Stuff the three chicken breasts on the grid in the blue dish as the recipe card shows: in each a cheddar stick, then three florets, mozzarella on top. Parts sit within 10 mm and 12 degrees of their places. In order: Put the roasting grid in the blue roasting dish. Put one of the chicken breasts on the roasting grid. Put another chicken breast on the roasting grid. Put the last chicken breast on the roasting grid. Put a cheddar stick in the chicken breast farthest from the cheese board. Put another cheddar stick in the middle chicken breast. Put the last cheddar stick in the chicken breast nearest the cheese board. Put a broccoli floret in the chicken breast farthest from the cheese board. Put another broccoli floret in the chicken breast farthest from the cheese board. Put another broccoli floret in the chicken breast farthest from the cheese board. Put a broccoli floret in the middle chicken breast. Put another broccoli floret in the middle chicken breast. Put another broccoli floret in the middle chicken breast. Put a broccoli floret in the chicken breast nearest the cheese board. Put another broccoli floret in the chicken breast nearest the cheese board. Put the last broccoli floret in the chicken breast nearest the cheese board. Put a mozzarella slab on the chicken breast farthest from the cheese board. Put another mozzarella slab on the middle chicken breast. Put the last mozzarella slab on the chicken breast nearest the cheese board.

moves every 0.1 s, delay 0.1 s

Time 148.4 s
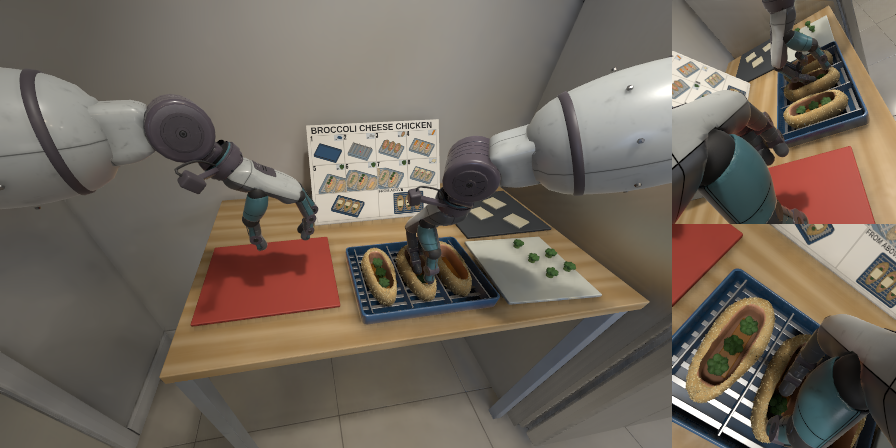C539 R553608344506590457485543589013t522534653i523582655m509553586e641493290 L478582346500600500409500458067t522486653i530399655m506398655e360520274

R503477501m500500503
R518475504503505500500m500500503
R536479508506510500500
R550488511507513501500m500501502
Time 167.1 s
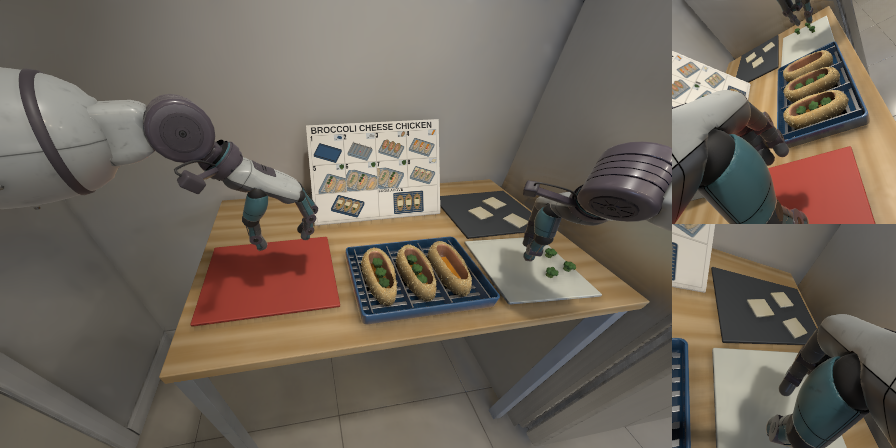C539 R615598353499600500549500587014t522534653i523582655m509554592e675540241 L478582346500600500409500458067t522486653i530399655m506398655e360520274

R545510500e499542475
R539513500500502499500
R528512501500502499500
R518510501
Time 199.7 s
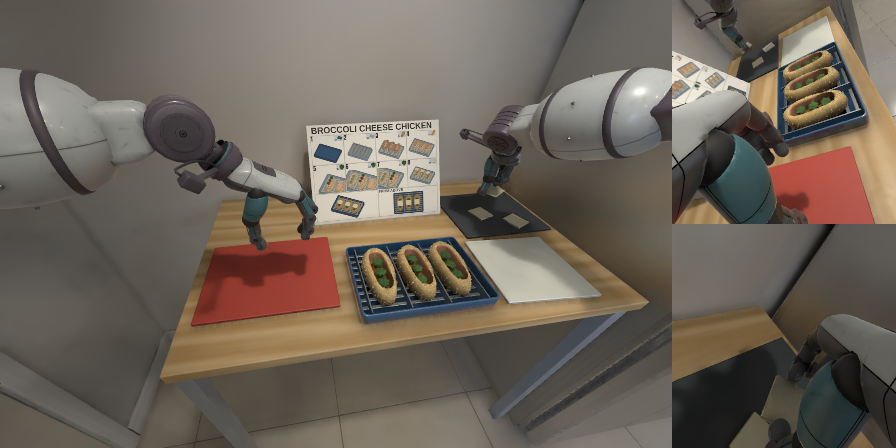C539 R627603424502600502579497561028t524524635i525592636m509555583e637508301 L478582346500600500409500458067t522486653i530399655m506398655e360520274

R456500467499487501500t500510497i501491497m500500498
R456500466499486501500
R456501465498486501500
R457501465498486501500m500500498
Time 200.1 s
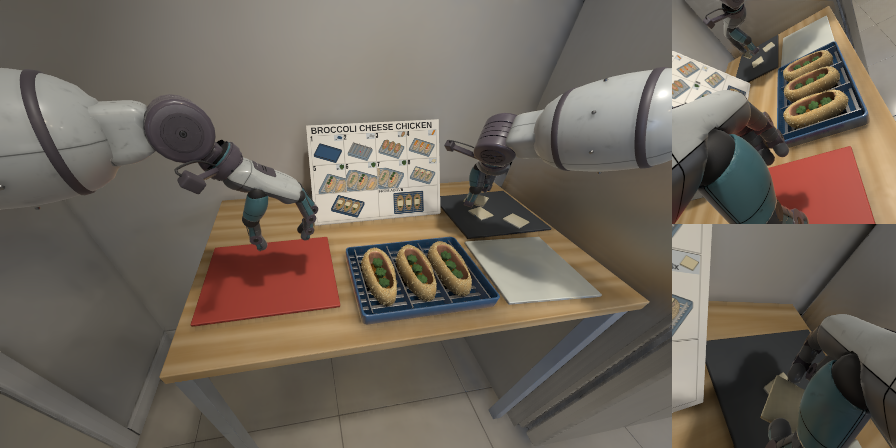C539 R606603408502600503563497577029t524524635i524592636m509555581e643504294 L478582346500600500409500458067t522486653i530399655m506398655e360520274

R456501466499486501500
R456501466499487501500
R456501466499487501500
R456500466499486501500
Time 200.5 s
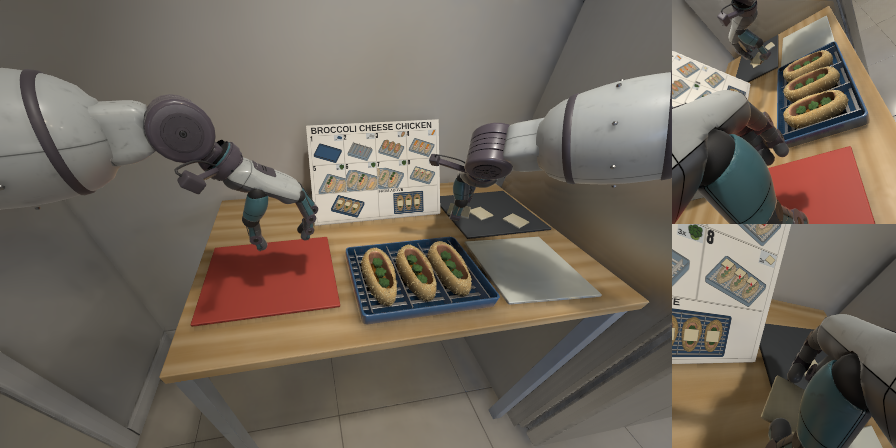C539 R590603395501600502549497587029t524524635i524592636m509555579e645502290 L478582346500600500409500458067t522486653i530399655m506398655e360520274

R456501465498486501500e501499498
R456501466498486501500e500500500
R456501466499486501500
R456500466499486500500
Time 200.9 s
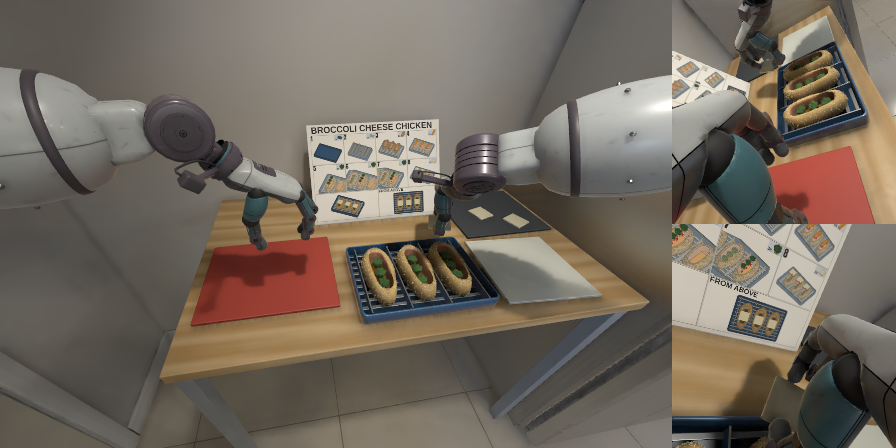C539 R571602381501600502531498595029t524524635i524592636m509555579e646501289 L478582346500600500409500458067t522486653i530399655m506398655e360520274

R456500466499486500500
R456500466499487501500
R456500466499487501500
R457500467499486501500
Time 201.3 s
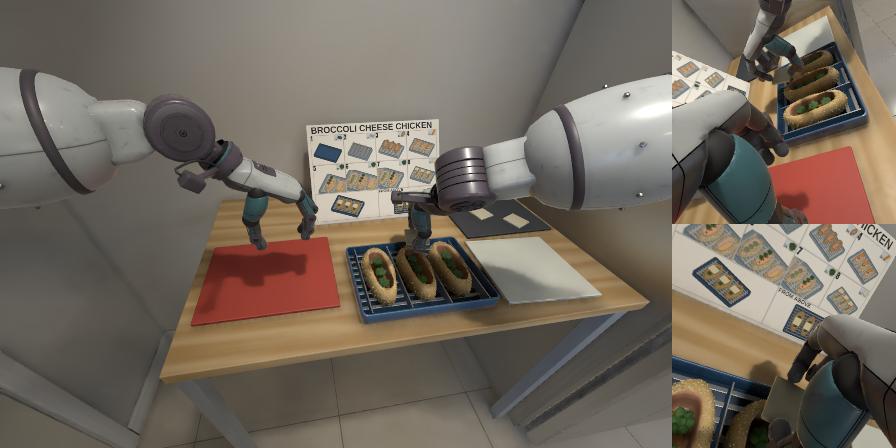C539 R550602365501600501508499600029t524524635i524592636m509555579e642498291 L478582346500600500409500458067t522486653i530399655m506398655e360520274

R460500470499487500500
R465500473499489500500
R474501480499492501500
R482501486499495501500
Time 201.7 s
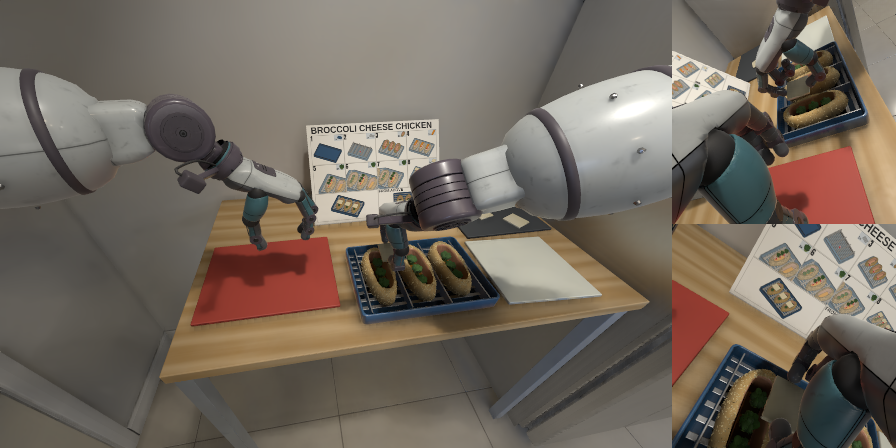C539 R535602353501600501492499600028t524524635i524592636m509555579e635495297 L478582346500600500409500458067t522486653i530399655m506398655e360520274

R491500493499497501500
hold
hold
R501500500500500500500
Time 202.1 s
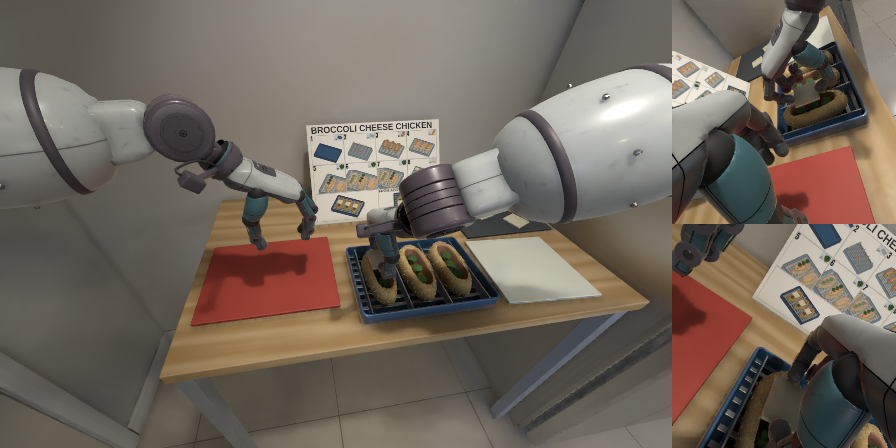C539 R528602348500600500485500599028t524524635i524592636m509555579e633494298 L478582346500600500409500458067t522486653i530399655m506398655e360520274

R500501500
R500506500
R500512500
R500515500
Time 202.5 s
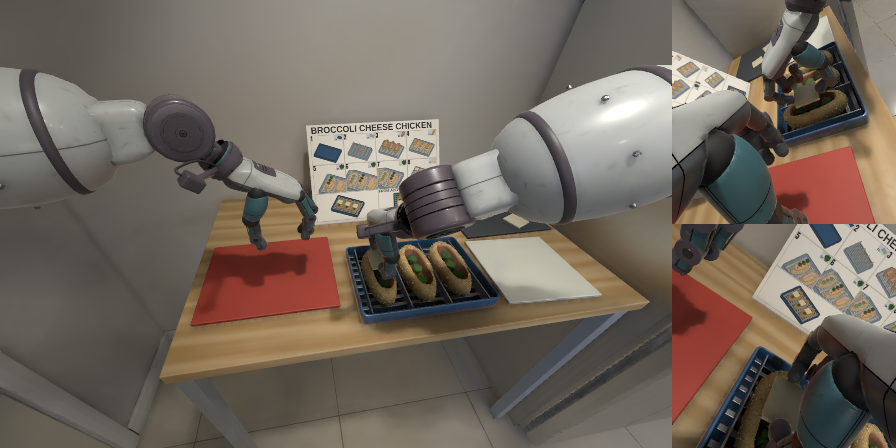C539 R528603348500600500485500599028t524524635i524592636m509555579e633495299 L478582346500600500409500458067t522486653i530399655m506398655e360520274

R500516500
R501513500
R500509500
hold
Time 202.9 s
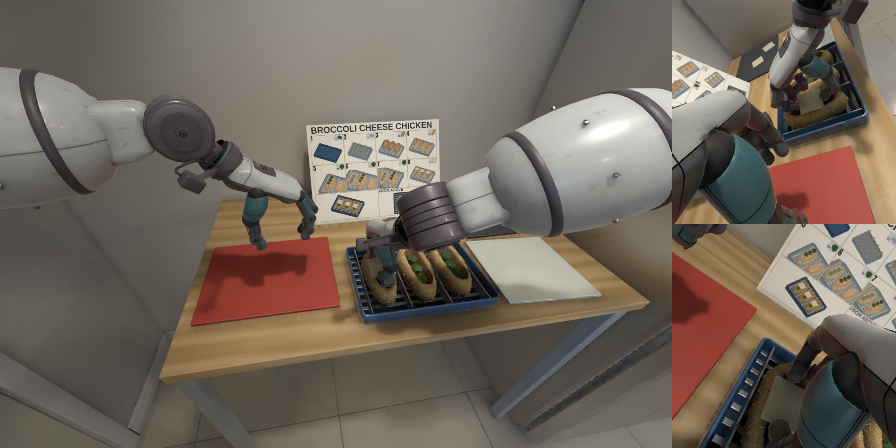C539 R529609348500600500485500599028t524524635i524592636m509555579e632498301 L478582346500600500409500458067t522486653i530399655m506398655e360520274

hold
R500500500
hold
Rt500508498i501493498
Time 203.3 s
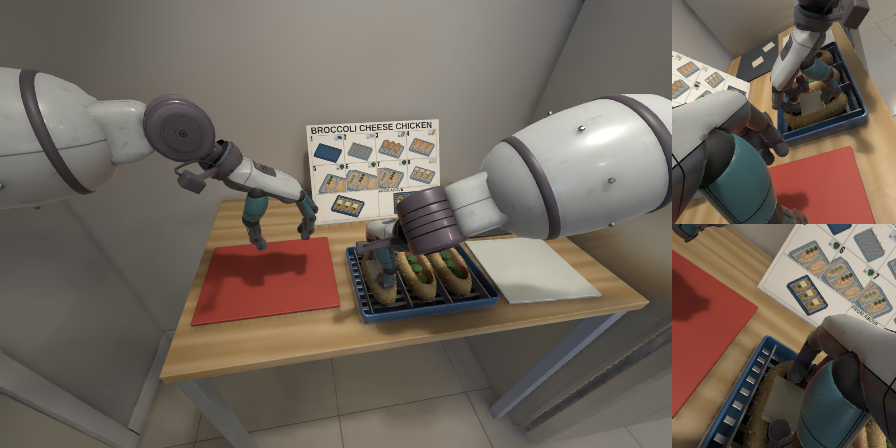C539 R529610348500600500485500599028t524524635i524592636m509555579e632499302 L478582346500600500409500458067t522486653i530399655m506398655e360520274

R500499500t500503499i500498499
R500498500t500500501i500500501
R500497500t500499502i500501502
R500496500t499499502i499501503
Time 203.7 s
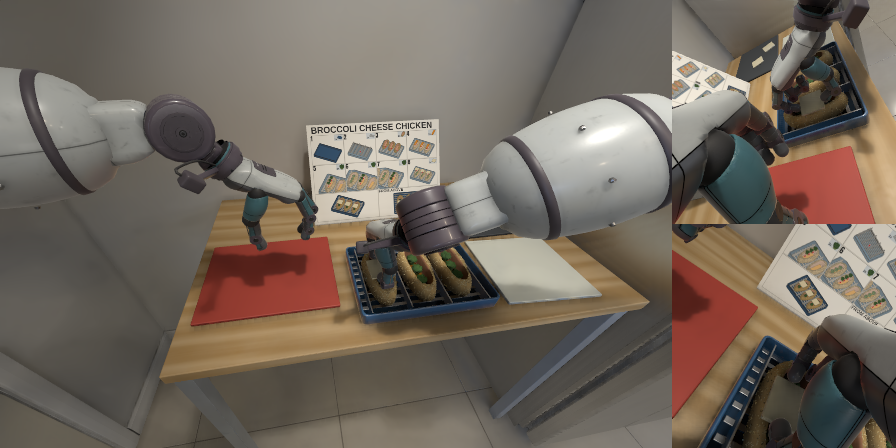C539 R529610348500600500485500599029t524525635i524592636m509555579e632498301 L478582346500600500409500458067t522486653i530399655m506398655e360520274

R500495500t498497504i499502504m500500501e503501498
R500493500t497496505i499504505m500499507
R501486500t497496504m500498509
R503478502m500498509
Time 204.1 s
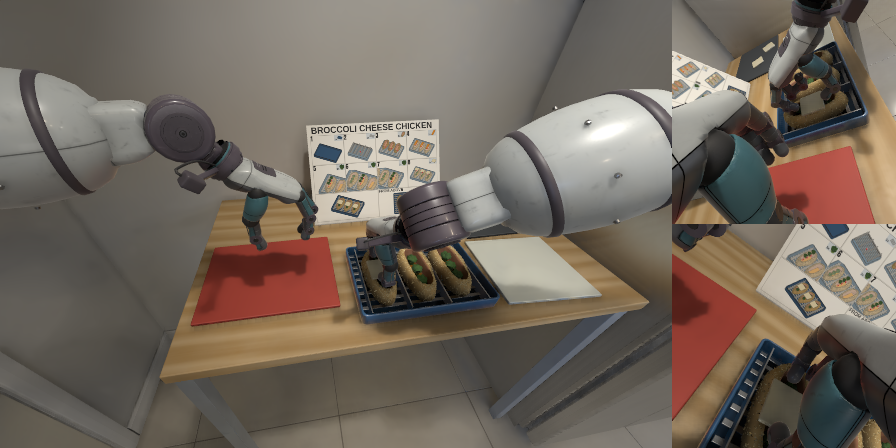C539 R529608348500600500485500599033t522521640i523595641m509555581e633498301 L478582346500600500409500458067t522486653i530399655m506398655e360520274

R515475511500499500500t501499501m500500507
R529479521500497500500t501499500m500501505
R540488530500496500500t502500500
R545496534500497500500
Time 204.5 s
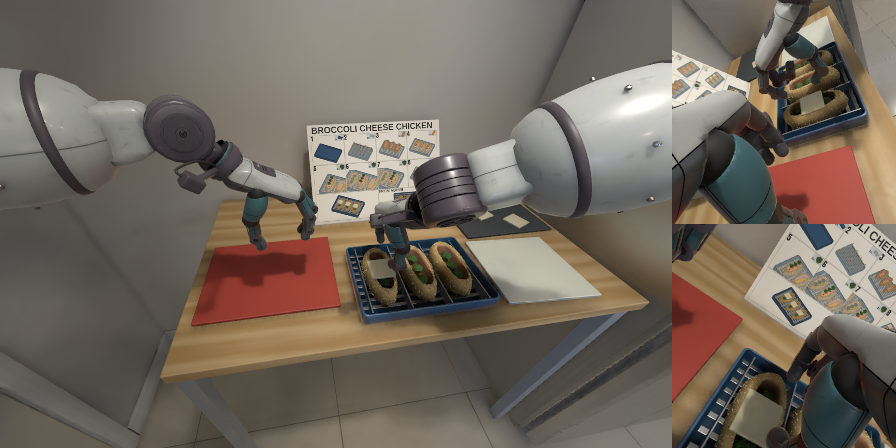C539 R535599352500600500483500599036t522519642i523597643m509554591e639495293 L478582346500600500409500458067t522486653i530399655m506398655e361520274

R546500535500497500500m500500501
R545500535500496500500
R545500535501496500500
R545500534501497500500e516513485
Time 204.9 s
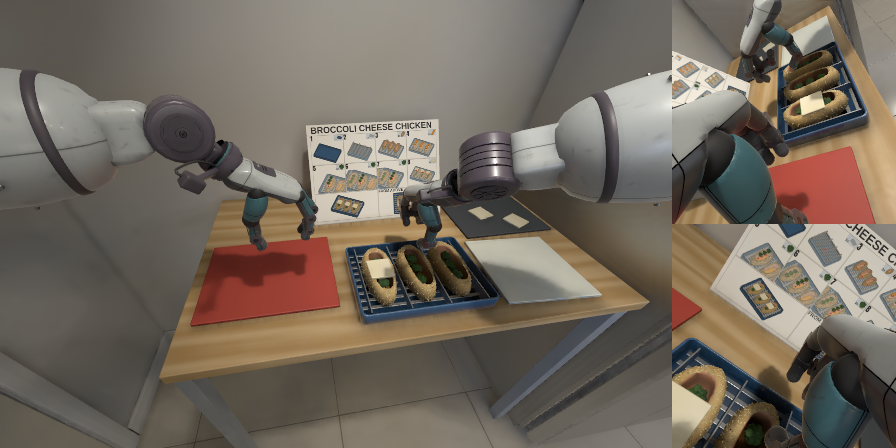C539 R551598365500600500478500598036t523519642i523597643m509554593e649499283 L478582346500600500409500458067t522486653i530399655m506398655e360520274

R546501534501497500500
R546501535500497500500
R545501535500496500500
R544500535501496500500
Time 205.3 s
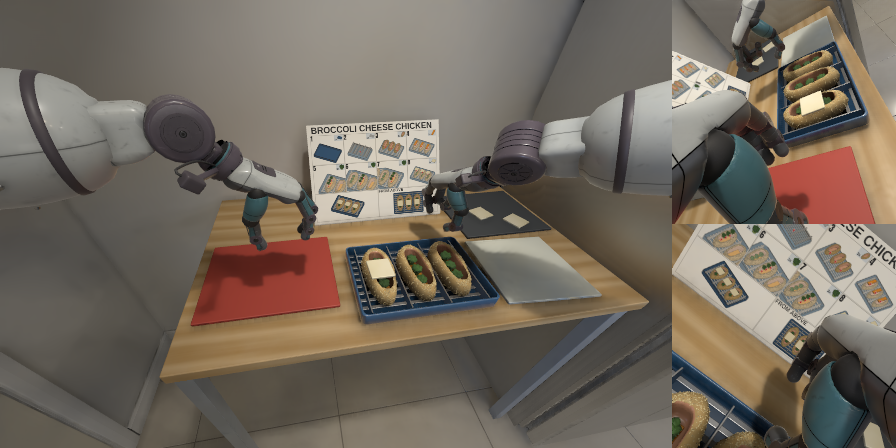C539 R573598381500600500472500596036t523519642i523597643m509554593e654503278 L478582346500600500409500458067t522486653i530399655m506398655e360520274

R545501534501497500500
R545501534501497500500
R545502534501496500500
R545505534501496499500
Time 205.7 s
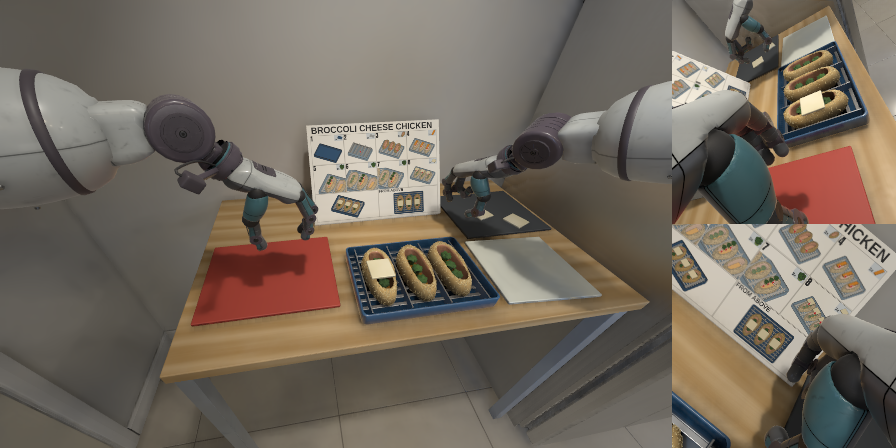C539 R591598396499600501467499594036t523519642i523597643m509554593e655506278 L478582346500600500409500458067t522486653i530399655m506398655e360520274

R544509534501496499500
R542514533501497500500
R538518530501497500500
R533520525501497500500
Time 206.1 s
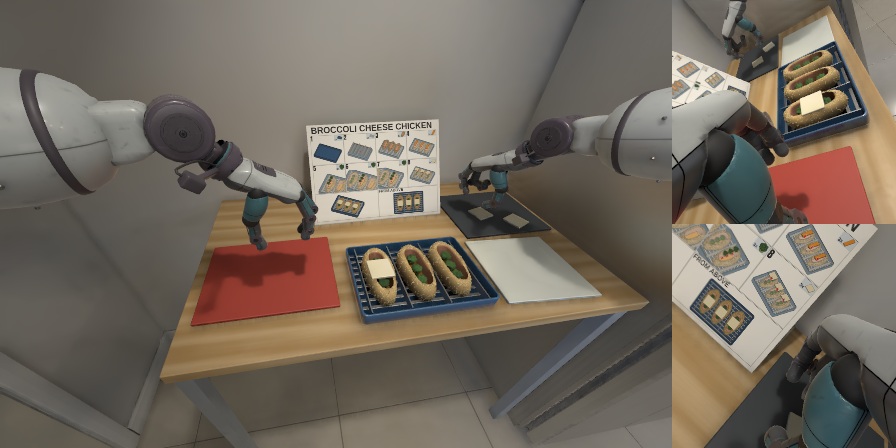C539 R610602410499600501462499592036t523519642i523597643m509554593e654513283 L478582346500600500409500458067t522486653i530399655m506398655e360520274

R524518518
R516513512501499499500
R508506506501499499500
R502502502
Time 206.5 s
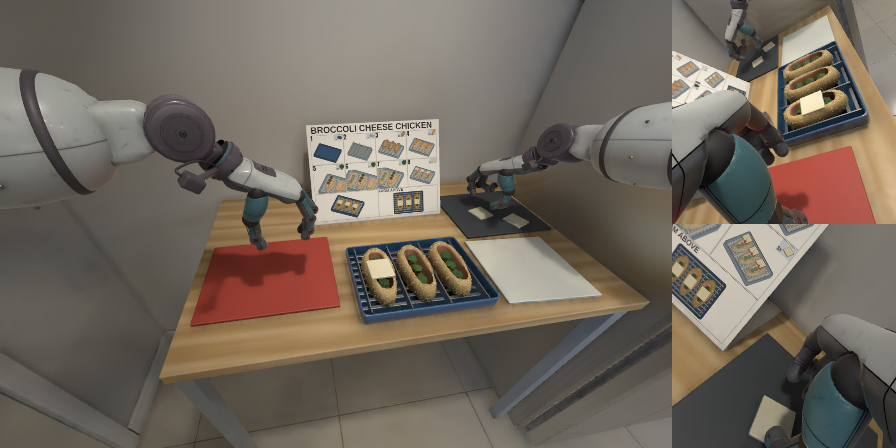C539 R621609418499600501459499591036t523519642i523597643m509554593e652521288 L478582346500600500409500458067t522486653i530399655m506398655e360520274

hold
hold
R500507499
R500516498
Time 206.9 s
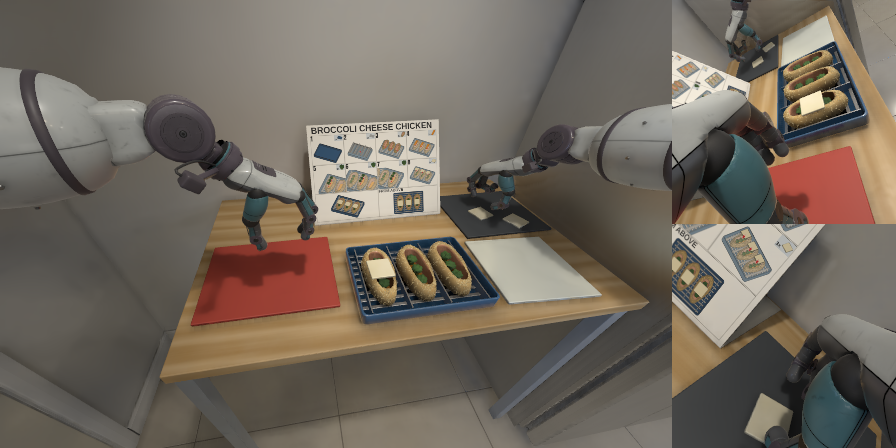C539 R622610419500600502458498591036t523519642i523597643m509554593e652522289 L478582346500600500409500458067t522486653i530399655m506398655e360520274

R500523498
R500524499
R500520499
R500514499
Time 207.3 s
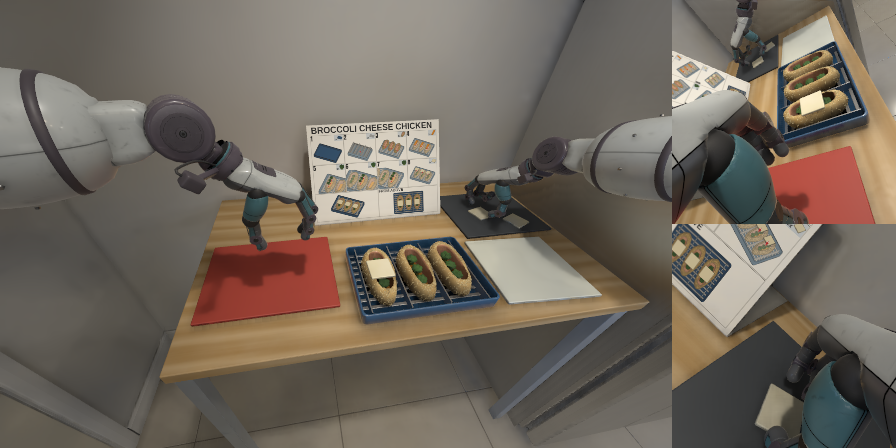C539 R622618418500600502459498591036t523519642i523597643m509554593e651525290 L478582346500600500409500458067t522486653i530399655m506398655e360520274

R500507500
hold
Rt500499500
hold
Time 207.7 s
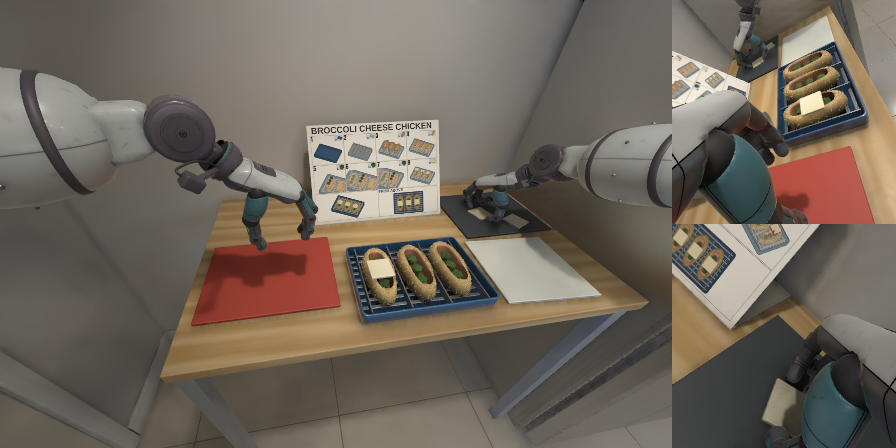C539 R622621418500600502458498591036t522519641i523597643m509554593e651526291 L478582347500600500409500458067t522486653i530399655m506398655e360520274

Rt501501497i500499497
R500505500t502505492i502495492
R500506500t502509493i502492493
R500505500t501510495i502491496
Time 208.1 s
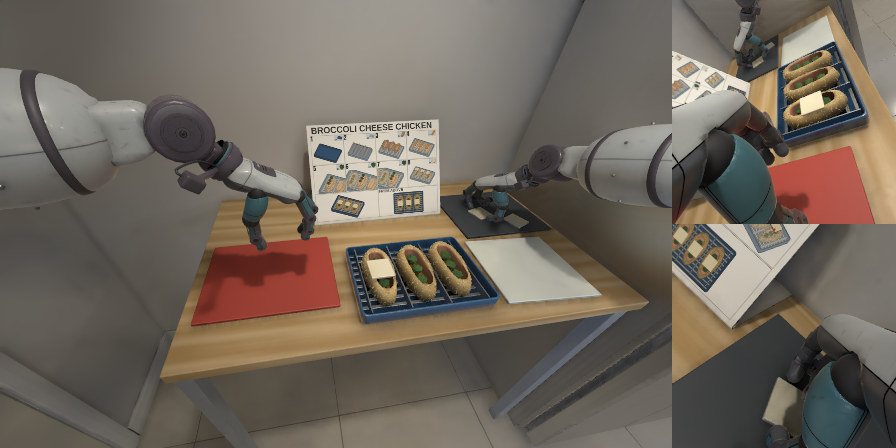C539 R622622418500600501458499591033t523521638i524595639m509554593e651526291 L478582346500600500409500458067t522486653i530399655m506398655e360520274

Rt500501502i500500501
Rt500501502i500498500m500500498
Rm500500497
Rt500501500i500497498m500500496
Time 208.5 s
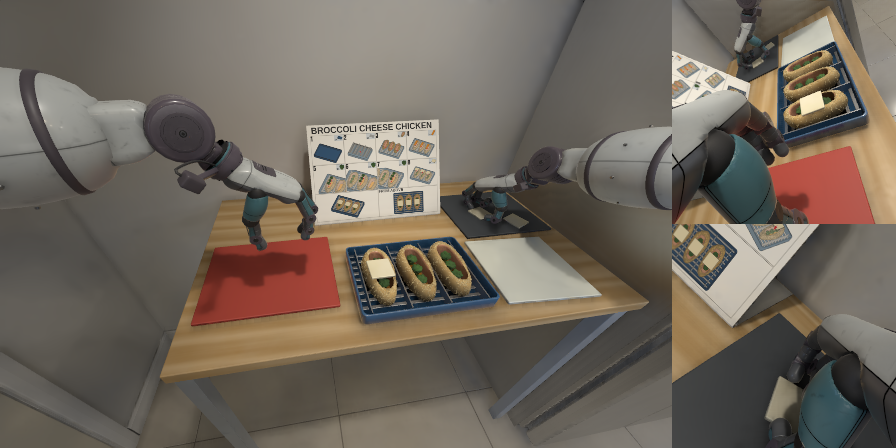C539 R622622418500600502458498591028t524525636i525592637m509554592e651527291 L478582346500600500409500458067t522486653i530399655m506398655e360520274

R501502500m500500497
R501501500m500500497
R501500500t500502500
hold
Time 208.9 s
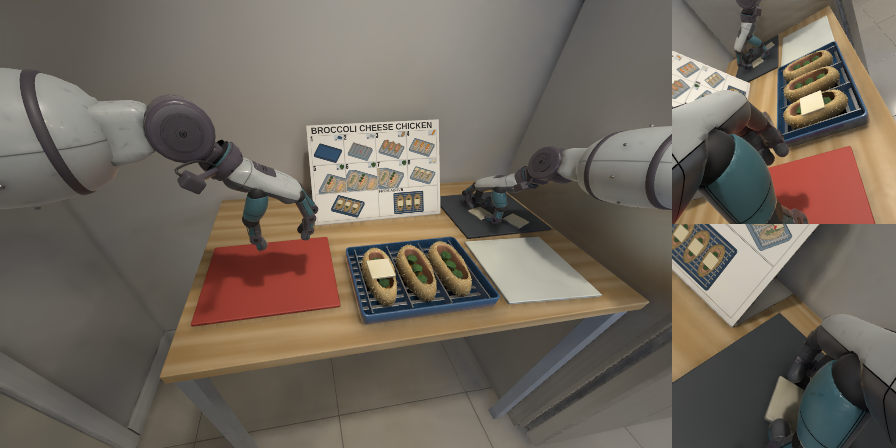C539 R622622418500600502458498591028t524524636i524592636m509554588e651527291 L478582346500600500409500458067t522486653i530399655m506398655e360520274

R500499500t500503499i501496499
hold
R500499500t500504499i501495499m500500498
R500499500t500506497i501494498
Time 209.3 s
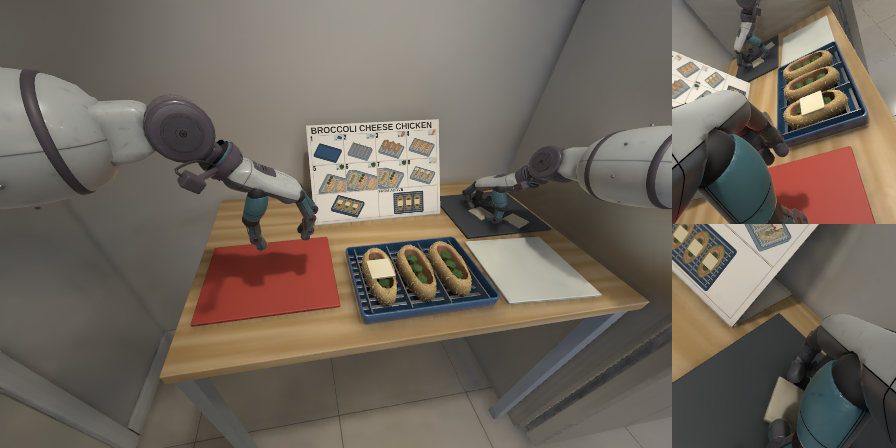C539 R622622418500600502458498591028t524524636i525592636m509554587e651526291 L478582346500600500409500458067t522486653i530399655m506398655e360520274

R500497500m500500497
R500490500t500507497i500493498
R500481500t501508497i501492498m500501498
R497469497500501500500m500501498
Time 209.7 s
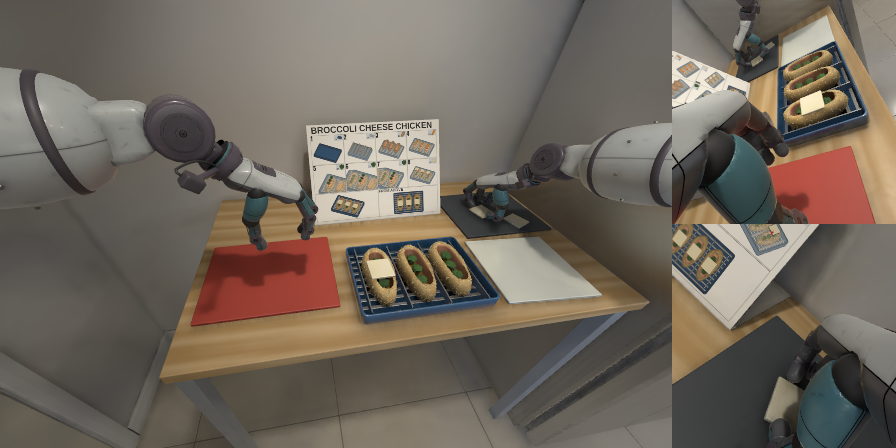C539 R622619418500600502459498591028t524524635i524592636m509554584e651526290 L478582346500600500409500458067t522486653i530399655m506398655e360520274

R492462493
R481465482500502500500t500509497i501490497m500500498
R470475471499504500500
R463487464499504500500t500510497i502489496m500500498
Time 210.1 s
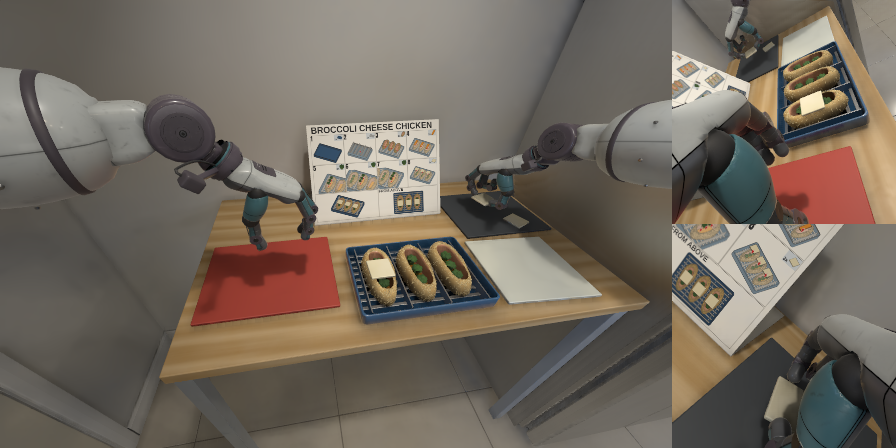C539 R616606413499600502461498592029t525524634i525592636m509555582e654518285 L478582346500600500409500458067t522486653i530399655m506398655e360520274

R460494463499504500500
R460499461499504500500e506485484
R459499462499504500500i501489496m500501498e505489487
R459500461499504500500
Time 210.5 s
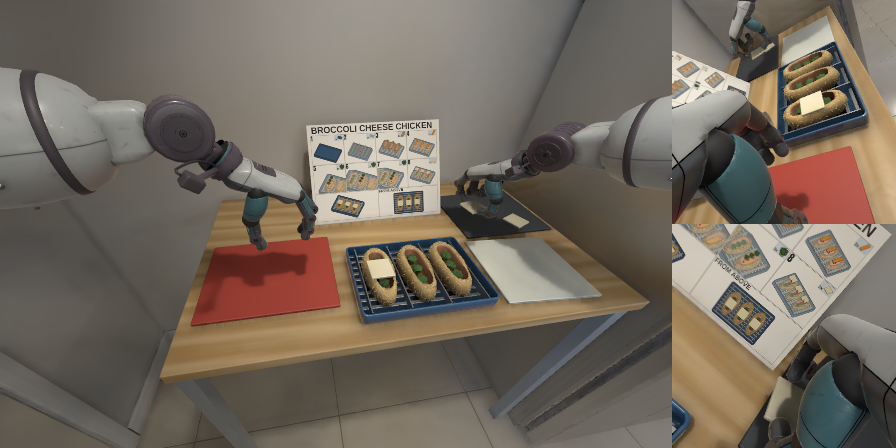C539 R600603397500600502467498594029t525524634i525592636m509555580e657509277 L478582346500600500409500458067t522486653i530399655m506398655e360520274

R459499462499504500500
R459500461499504501500
R459500462499504501500
R459500462499504500500
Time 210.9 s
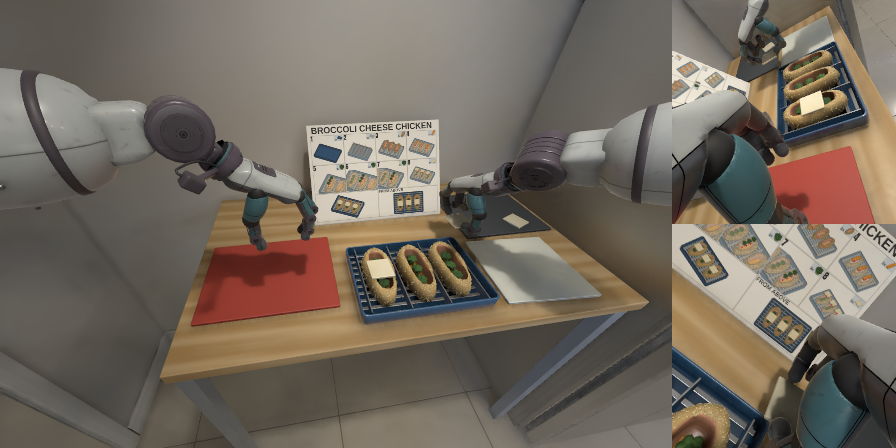C539 R582603381499600502473498596029t525524634i524592636m509556579e659506273 L478582346500600500409500458067t522486653i530399655m506398655e360520274

R459500462499504500500e498499503
R459500462499504500500
R460500462499504500500
R462499465499503500500
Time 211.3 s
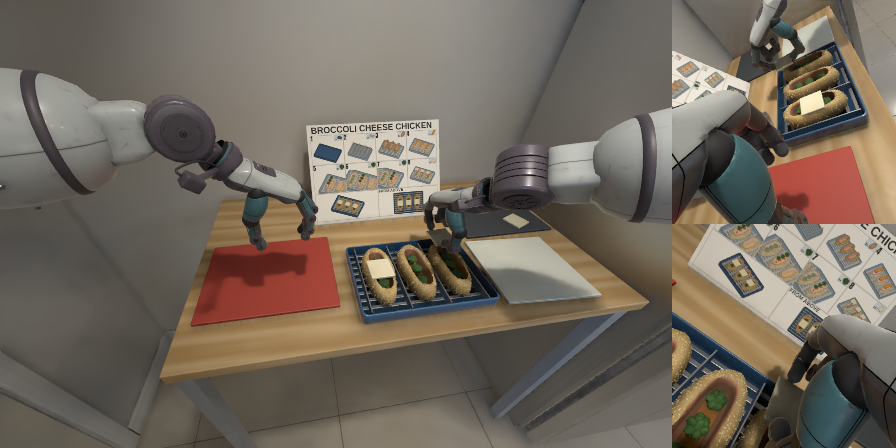C539 R565603364500600501479499598029t525524634i524592636m509556579e658506274 L478582346500600500409500458067t522486653i530399655m506398655e360520274

R467500468499503500500
R474500476499502500500
R483501483499502501500
R491500492
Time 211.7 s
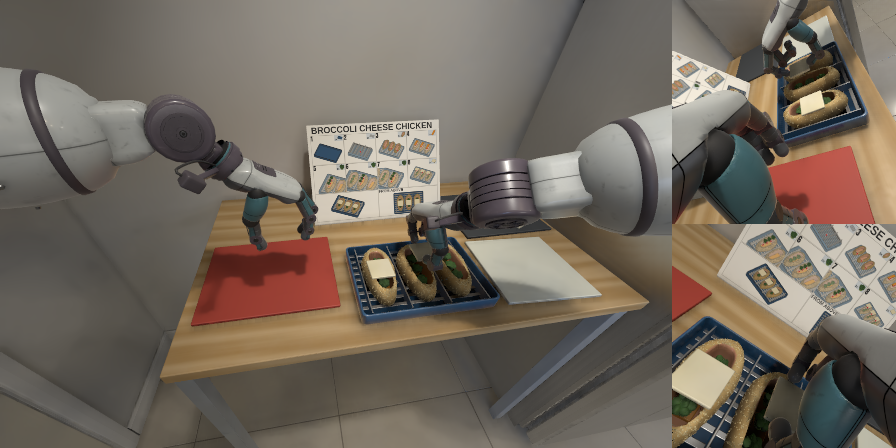C539 R553602353500600501483499598029t525524634i524592636m509556579e654502279 L478582346500600500409500458067t522486653i530399655m506398655e360520274

hold
R500500500
hold
R500501500
R499506499t499511497
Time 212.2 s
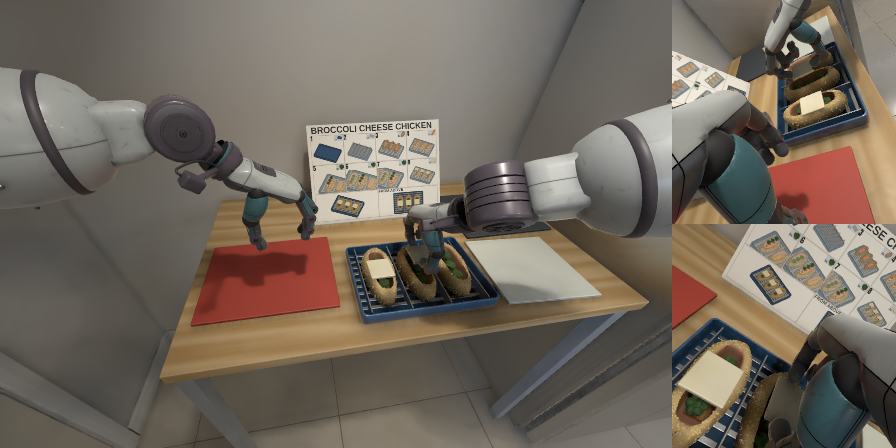C539 R551602351499600500483500599029t525524634i524592636m509556579e652502280 L478582346500600500409500458067t522486653i530399655m506398655e360520274

R499511498500500499500
R499515498
R500516499
R500513499
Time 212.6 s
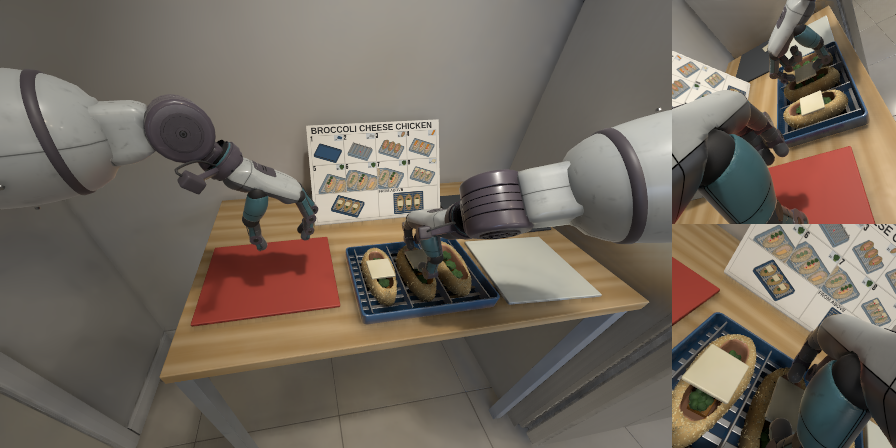C539 R550606350500600500483500599029t524524634i524592636m509556579e651503282 L478582346500600500409500458067t522486653i530399655m506398655e360520274

R500509500
hold
R500502500
hold
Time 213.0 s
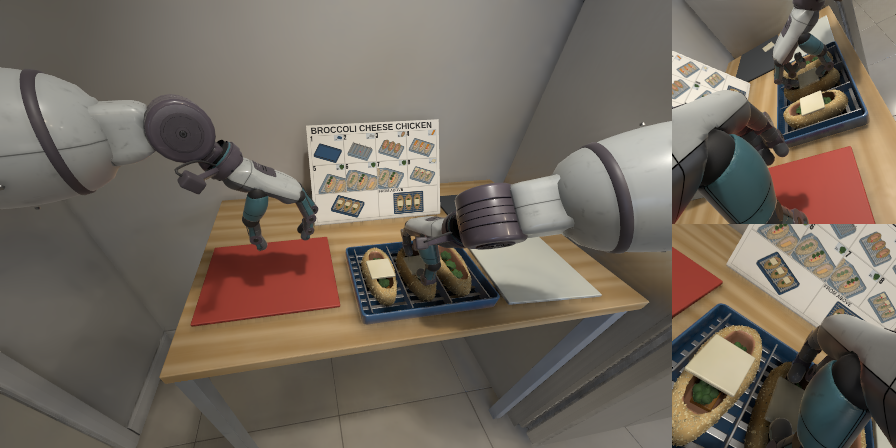C539 R550610350500600500483500599029t524524634i524592636m509556579e651505284 L478582346500600500409500458067t522486653i530399655m506398655e360520274

hold
R500499500t500508498i502491497
R500498500t500503499i501497499
R500497500t500500501i500500501
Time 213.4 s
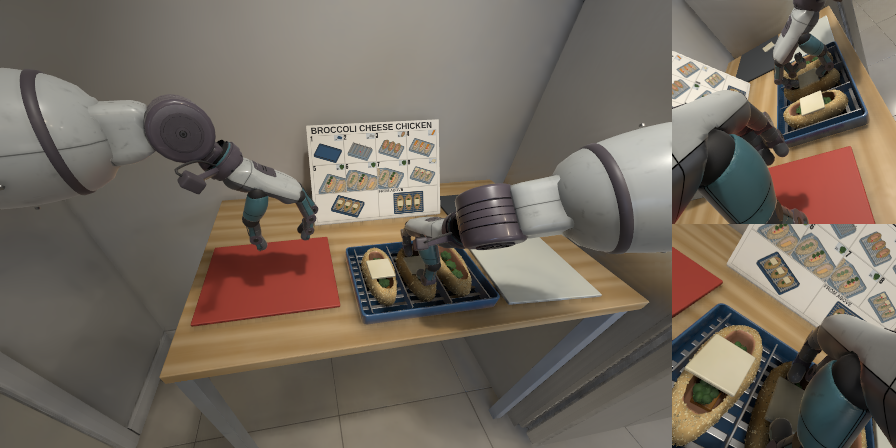C539 R550611350500600500483500599029t524524634i524592636m509556579e651505284 L478582346500600500409500458067t522486653i530399655m506398655e360520274

R500496500t500499502i499501502
R500495500t499499502i499501503
R500493500t498498504i499502504m500500501
R500486500t499496505i499504505m500499506
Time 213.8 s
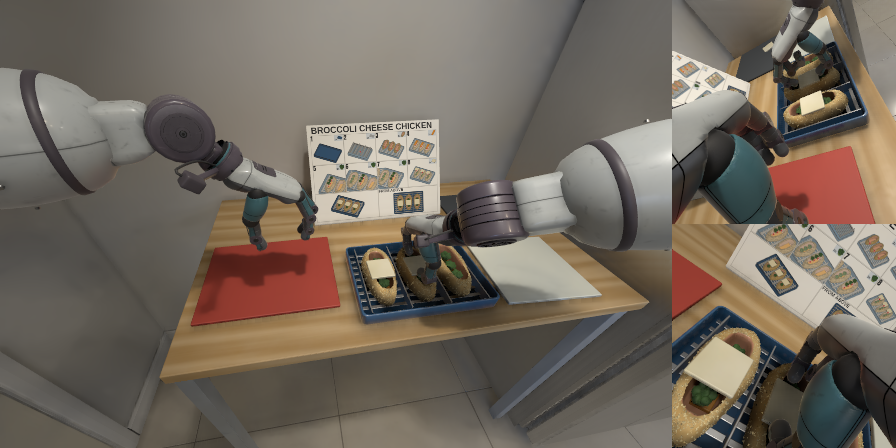C539 R550609350500600500483500599030t524524636i524593637m509556579e651504283 L478582346500600500409500458067t522486653i530399655m506398655e360520274

R502478501499501500500t497496505m500498509
R514475509500506500500t500497503m500498509e506496487
R528478518500512500500i499501501m500500507
R540487525500515500500m500500505
